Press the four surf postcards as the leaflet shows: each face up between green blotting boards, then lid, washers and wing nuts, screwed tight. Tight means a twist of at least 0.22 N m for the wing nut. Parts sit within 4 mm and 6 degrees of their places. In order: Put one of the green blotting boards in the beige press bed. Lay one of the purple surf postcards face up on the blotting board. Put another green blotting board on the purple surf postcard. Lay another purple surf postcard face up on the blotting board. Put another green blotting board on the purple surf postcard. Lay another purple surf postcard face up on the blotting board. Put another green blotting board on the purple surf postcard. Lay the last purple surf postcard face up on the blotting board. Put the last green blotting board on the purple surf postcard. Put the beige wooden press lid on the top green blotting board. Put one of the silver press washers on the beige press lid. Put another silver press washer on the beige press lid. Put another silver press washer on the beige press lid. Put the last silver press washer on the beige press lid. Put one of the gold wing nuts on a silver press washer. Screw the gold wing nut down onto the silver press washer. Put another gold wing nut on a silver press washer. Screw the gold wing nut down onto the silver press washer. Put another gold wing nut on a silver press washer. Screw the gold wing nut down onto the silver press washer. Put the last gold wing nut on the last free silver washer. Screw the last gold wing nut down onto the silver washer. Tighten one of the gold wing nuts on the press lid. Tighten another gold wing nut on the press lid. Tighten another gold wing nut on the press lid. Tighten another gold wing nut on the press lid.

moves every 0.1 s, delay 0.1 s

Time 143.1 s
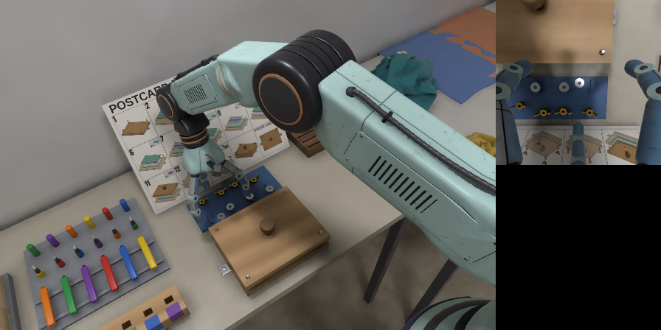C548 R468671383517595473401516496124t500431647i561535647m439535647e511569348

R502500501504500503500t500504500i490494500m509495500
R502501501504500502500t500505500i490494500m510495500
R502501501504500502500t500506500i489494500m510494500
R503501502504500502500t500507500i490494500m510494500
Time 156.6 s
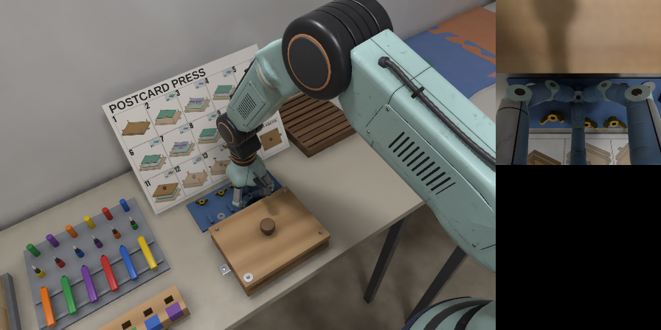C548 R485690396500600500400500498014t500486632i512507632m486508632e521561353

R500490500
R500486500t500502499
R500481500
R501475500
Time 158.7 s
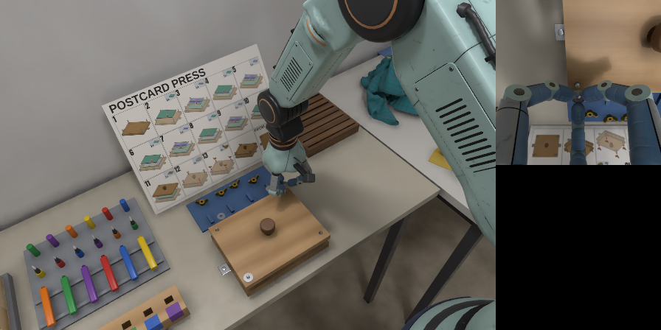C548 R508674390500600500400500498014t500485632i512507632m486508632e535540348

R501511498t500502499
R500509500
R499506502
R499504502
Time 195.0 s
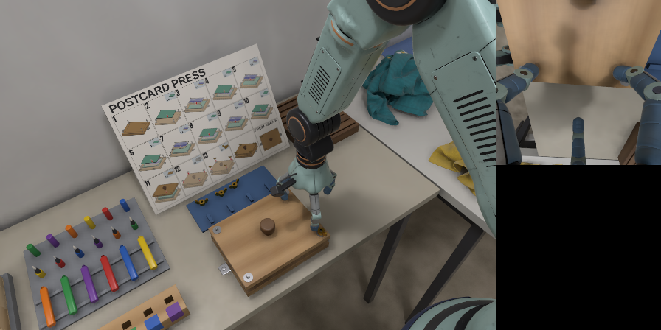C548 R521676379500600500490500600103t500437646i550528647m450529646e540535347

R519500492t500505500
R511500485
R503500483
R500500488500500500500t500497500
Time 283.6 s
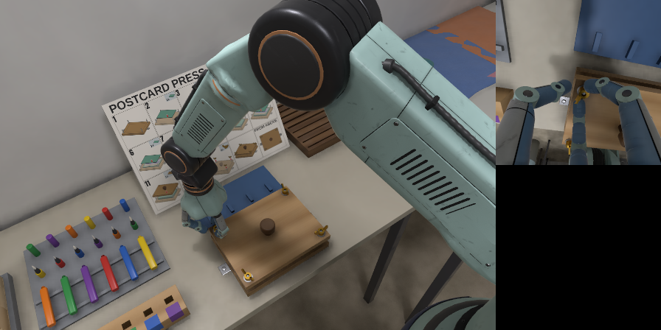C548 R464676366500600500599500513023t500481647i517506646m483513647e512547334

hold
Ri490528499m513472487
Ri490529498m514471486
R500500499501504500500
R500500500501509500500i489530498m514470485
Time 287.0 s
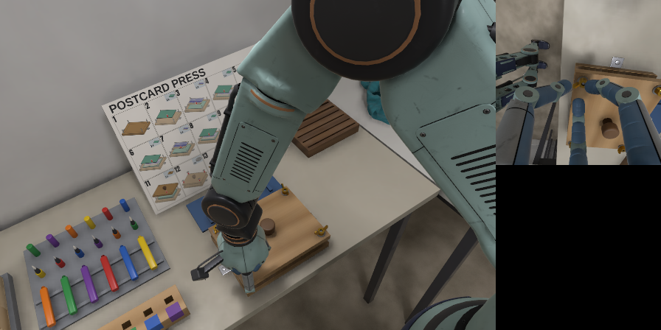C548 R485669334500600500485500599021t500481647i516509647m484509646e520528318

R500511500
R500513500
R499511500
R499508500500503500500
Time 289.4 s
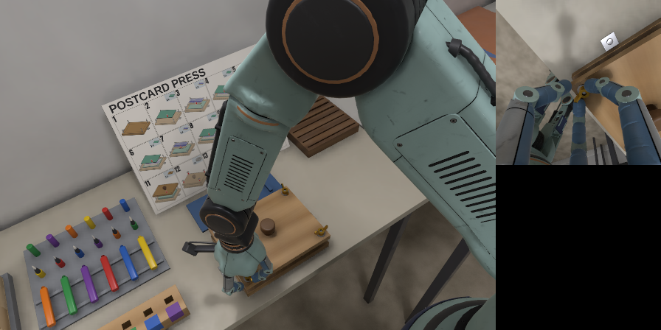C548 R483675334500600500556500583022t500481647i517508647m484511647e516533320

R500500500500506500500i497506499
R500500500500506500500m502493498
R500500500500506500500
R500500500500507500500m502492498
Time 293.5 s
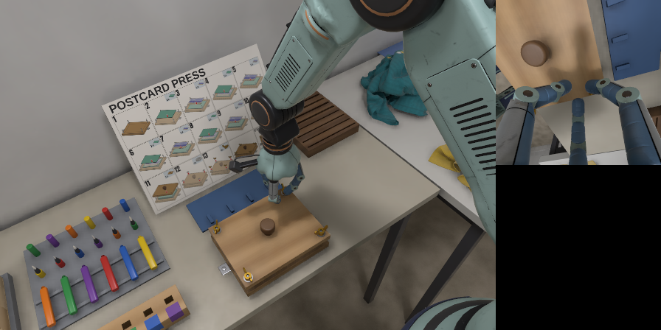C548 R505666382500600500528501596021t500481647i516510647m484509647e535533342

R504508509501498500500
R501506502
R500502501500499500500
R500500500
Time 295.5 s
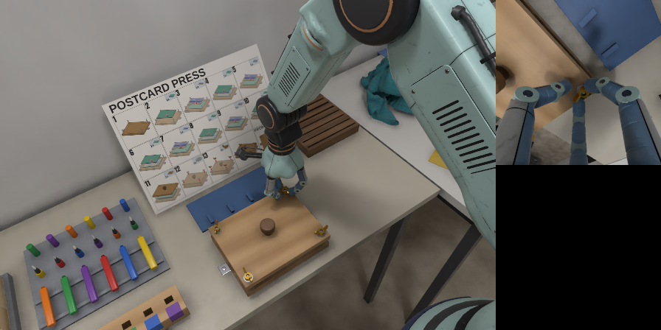C548 R506675389500600500566500575022t500481647i517508647m484511647e534541348

R500500501500506500500m501498500
R500500501500506500500i498502500m501497499
R500500500500506500500
R500500500500506500500i497504500m501496499
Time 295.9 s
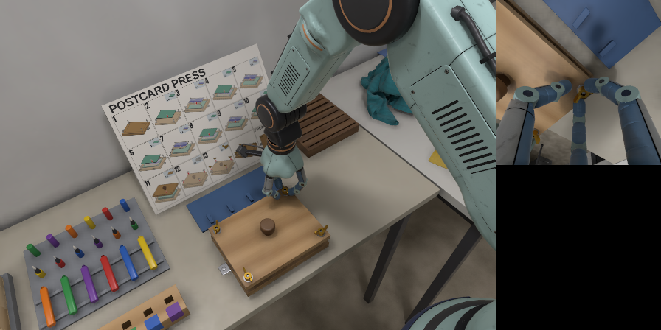C548 R506675389500600500572500570022t500481647i517507647m483511647e534541348

R500500500500505500500
R500500500500506500500i497505499m502495498
R500500500500506500500m502494498
R500501500500506500500i496506499
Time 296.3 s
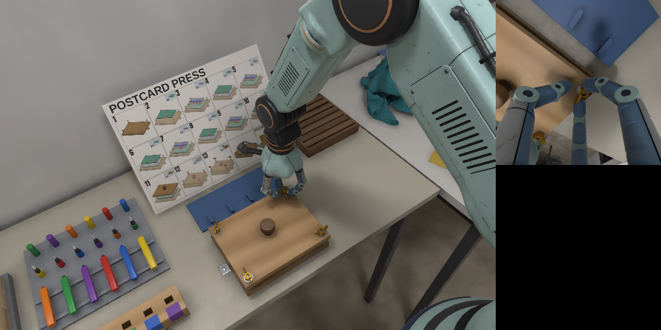C548 R506675389500600500577500563023t500481647i517506646m483512647e534541348

R500500500500506500500i496507500m502493498
R500500500500506500500i496508500m503492498
R500500500500506500500m503491498
R500500500500507500500i495509500m503490498
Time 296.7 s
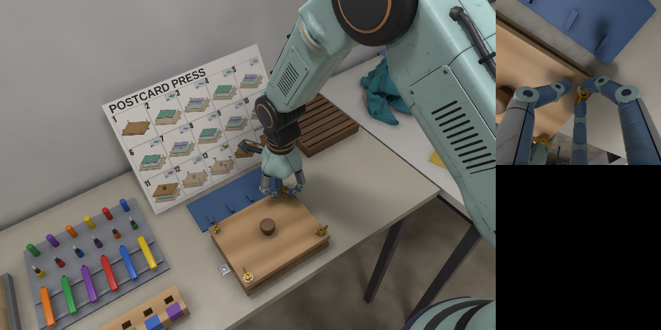C548 R506675389500600500582500557023t500481647i517506646m483513647e534541348

R500500500500507500500m503489497
R500500500500507500500i495510501m504488497
R500500500500507500500i495511500m504487496
R500500500500507500500i495512500m504486496
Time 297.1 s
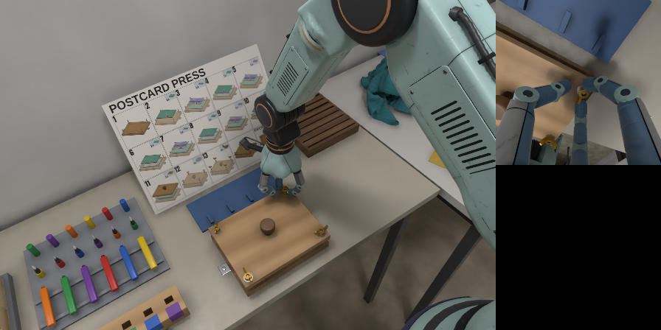C548 R506675390500600500587500549023t500481647i517504646m483514648e534541349

R500500500500506500500m505485496
R500500500500507500500i495514500m505484495
R500500500500510500500m506483495
R500500500500511500500i495515501m506482495
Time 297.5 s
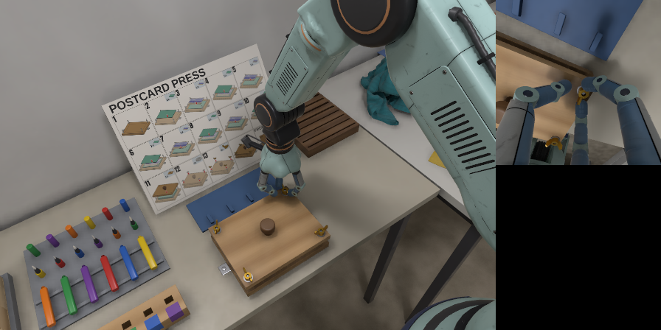C548 R505675390500600500591500541024t500481647i517503646m483516648e533541349

R500500500500508500500i495516501m506481494
Ri495518501m507480494
Ri495519501m507479493
Ri495520501m508478493
R501500499500498501500t500495500i500524500m503480493
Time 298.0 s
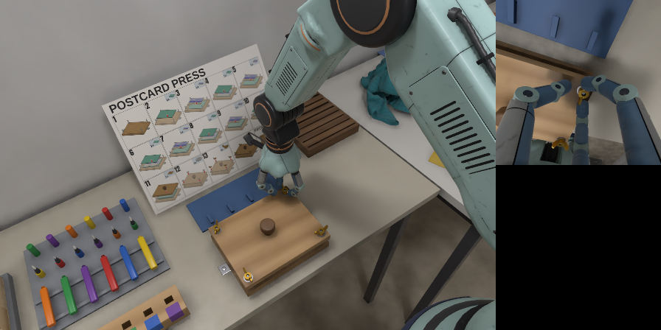C548 R505675390500600500594500534024t500481647i518502646m483517648e533541349

R501500498500479501500t500483499i512532499m491486494
R502500497500460500500t500475499i523539497m480492495
R503496496500454500500t500480500i522536495m476493496
R502491497500458501500i512503499m481504499
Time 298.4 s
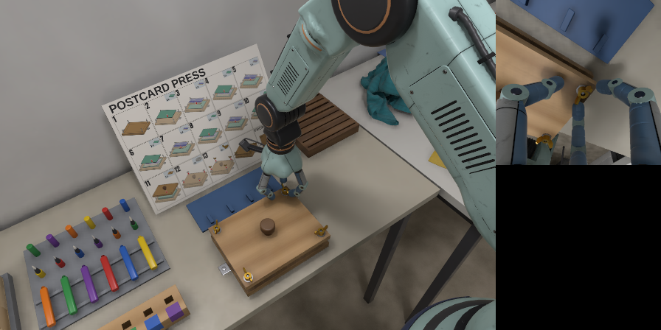C548 R506676389500600500579500562051t500466646i527529646m475508644e534541349

R501486499500475500500i502489502m492511503
R501481500500491500500i497485503m498511504
R500476499500499500500i499489502m502509503
R500472496i500493501m503506501
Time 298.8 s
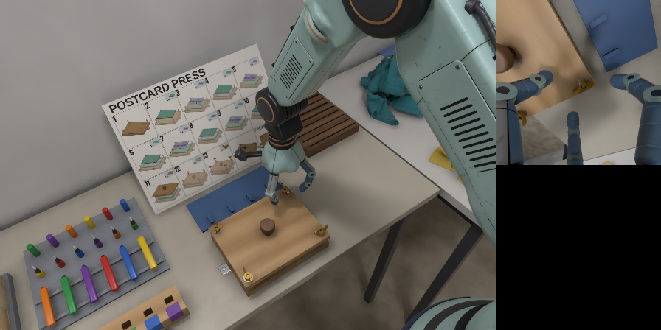C548 R507670388500600500548500588076t500455647i539529646m458516645e536537346

R501471488
R503471479m501502500
R503474469
R504479461
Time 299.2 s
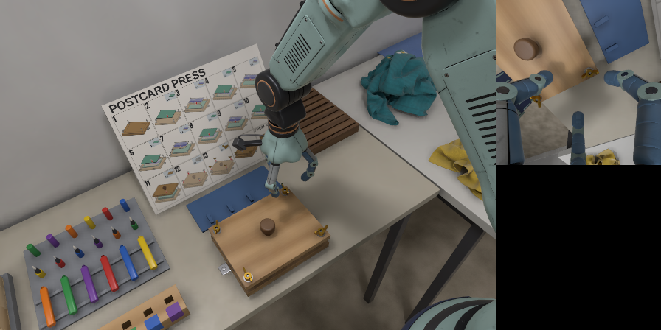C548 R507657383500600500548500588074t500455647i539523647m461522646e539528338

R505482457
R504483457
R504485461
R504487467
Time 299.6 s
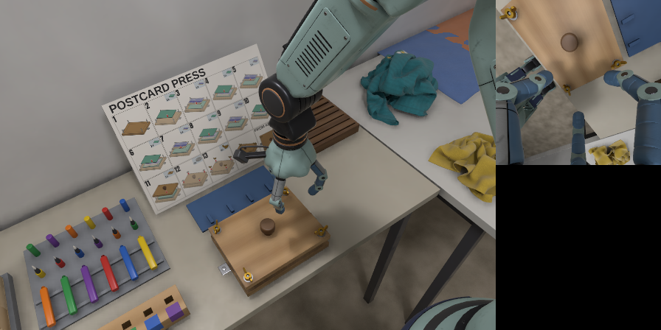C548 R509648363500600501548499588074t500455647i539523647m461523646e545515322

R503491477
R501495486
R500498494
hold
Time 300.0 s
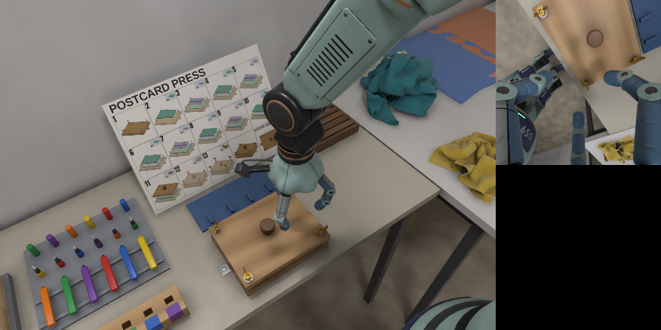C548 R510644354500600500548500588074t500455647i539523647m461523646e548513317

hold
hold
hold
hold
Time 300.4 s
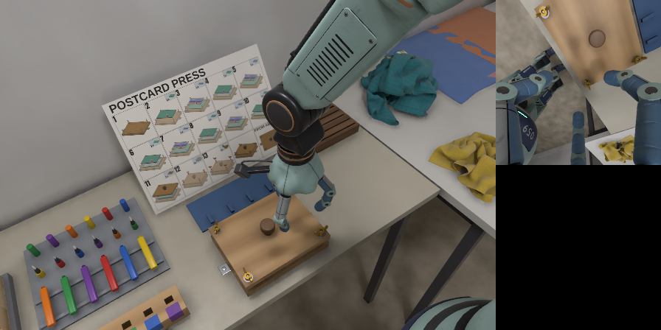C548 R510644354500600500548500588074t500455647i539523647m461523646e548513317

hold
hold
hold
hold
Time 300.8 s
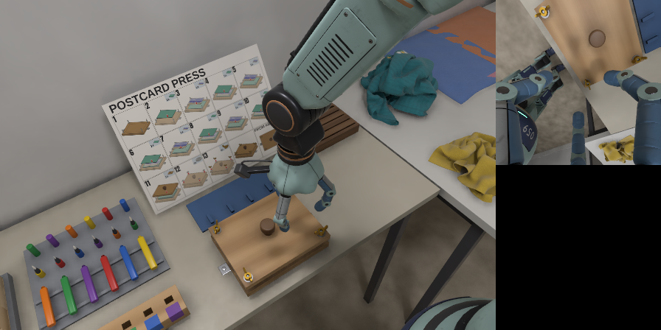C548 R510644354500600500548500588074t500455647i539523647m461523646e548513317

done
